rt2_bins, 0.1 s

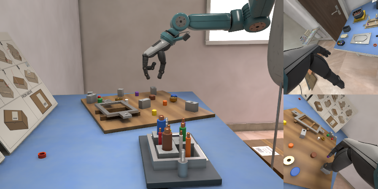R 189 -601 93, 0 1 -100, 93 -37 0, 16, tips 15 25 125, 15 69 126, 6 44 74. L 373 500 248, 0 0 -100, -86 -50 0, 96, tips 15 12 123, 21 -106 124, 4 -106 125. Base. Camera 756 279 267, -49 -84 -23, -86 51 -2

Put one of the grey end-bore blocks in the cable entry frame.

0 126 125 121 128 128 127 211 128 128 128 128 128 128 128 128 128 128 128 128 128 128 128 0 128 128 128 128 128 128 128 128 128 128 128 128
